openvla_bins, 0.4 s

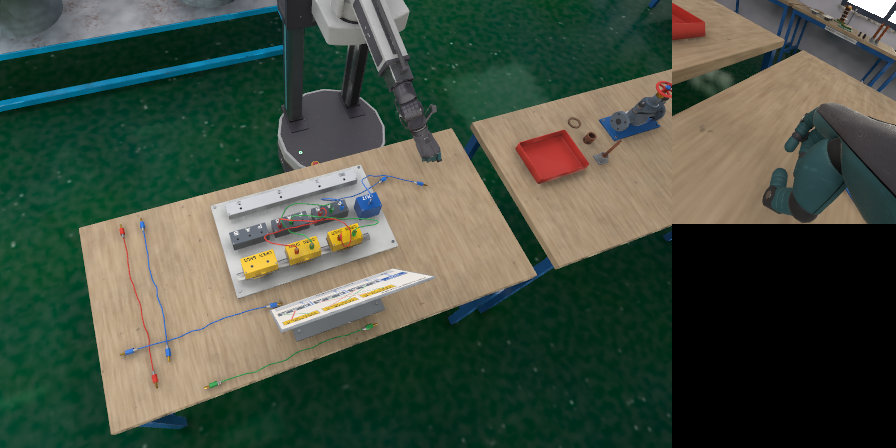R 377 -273 1754, 17 28 95, 50 80 -33, 8, tips 18 28 105, 18 67 105, 6 36 87, -9 31 79, -18 32 71. Base. Camera 2276, 9 -43 -90

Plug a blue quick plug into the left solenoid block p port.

102 145 111 123 151 197 26 128 128 128 128 128 128 128 128 128 128 128 128 128 128 128 128 128 128
